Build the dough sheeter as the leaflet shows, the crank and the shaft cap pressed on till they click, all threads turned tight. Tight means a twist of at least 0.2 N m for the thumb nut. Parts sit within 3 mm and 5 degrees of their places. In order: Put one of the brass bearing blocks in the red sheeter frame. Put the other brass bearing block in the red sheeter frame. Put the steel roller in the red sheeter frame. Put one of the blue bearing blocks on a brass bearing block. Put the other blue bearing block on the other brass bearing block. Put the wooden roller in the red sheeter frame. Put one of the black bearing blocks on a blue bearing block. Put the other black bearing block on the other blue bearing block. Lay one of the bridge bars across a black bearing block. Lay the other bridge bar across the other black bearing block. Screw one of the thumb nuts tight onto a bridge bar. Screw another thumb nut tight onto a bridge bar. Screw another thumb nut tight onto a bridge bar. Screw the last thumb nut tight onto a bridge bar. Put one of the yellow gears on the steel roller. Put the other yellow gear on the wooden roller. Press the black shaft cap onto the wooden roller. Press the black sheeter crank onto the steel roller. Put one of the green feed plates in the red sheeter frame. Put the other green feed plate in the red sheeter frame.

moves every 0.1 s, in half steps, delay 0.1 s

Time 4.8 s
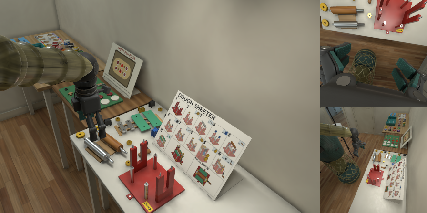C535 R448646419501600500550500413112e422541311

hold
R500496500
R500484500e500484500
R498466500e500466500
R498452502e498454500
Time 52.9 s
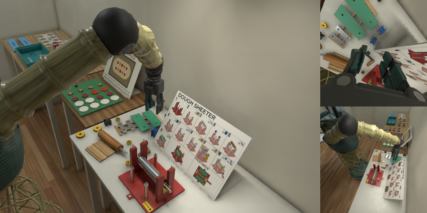C535 R501684509504600494581493442045e472562418

R517544587500548494500e481550595
R523548563502534496500
R530554530502518496500
R539556488502508498500
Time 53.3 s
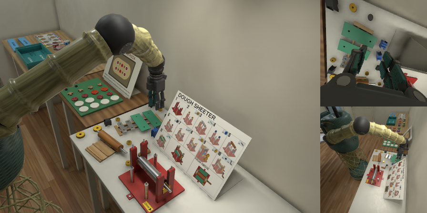C535 R504692525504600492560491421045e470570432

R540560460
R541560450
R530556460e523528479
R517544477e517526491
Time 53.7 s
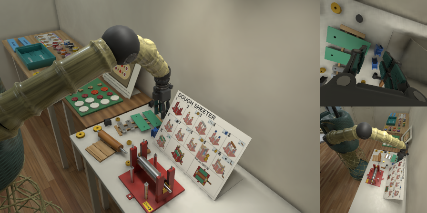C535 R512706518504600493557491419045e475580431

R504528492e506516500
R500512498e502506502
Re500500500
hold
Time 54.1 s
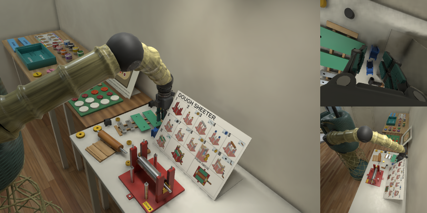C535 R514712516505600493558491419045e476582431

hold
hold
hold
hold
R502516500500502498497
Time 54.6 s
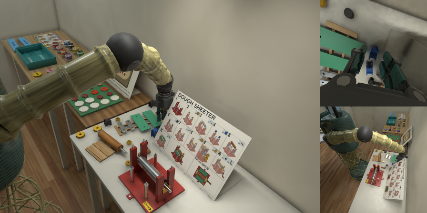C535 R514712516505600493558491419045e476582431

R502530500498504498500
R502536500498504500500
R502530498
R500518496
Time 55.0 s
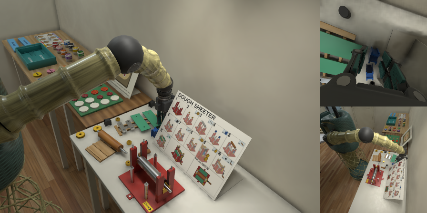C535 R515718516505600492556490418042e476585434

hold
hold
R500498500500500500468
hold
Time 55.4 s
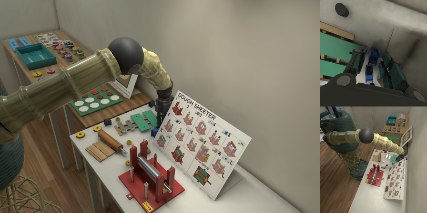C535 R514719516505600492556490417042e476586434

hold
hold
hold
hold
